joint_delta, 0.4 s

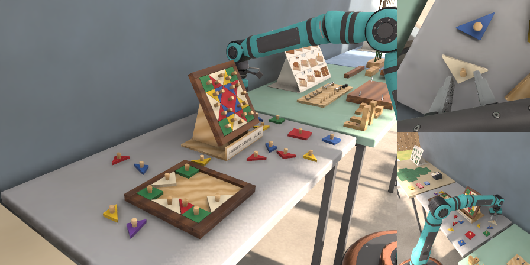R joints 16 19 89 0 71 -56, 806 -210 50, 0 0 -100, -64 77 0, 34. Base. Camera 268 1106 526, 44 -81 -39, -88 -48 1

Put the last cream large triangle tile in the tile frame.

R502503513500484498500 B500500500
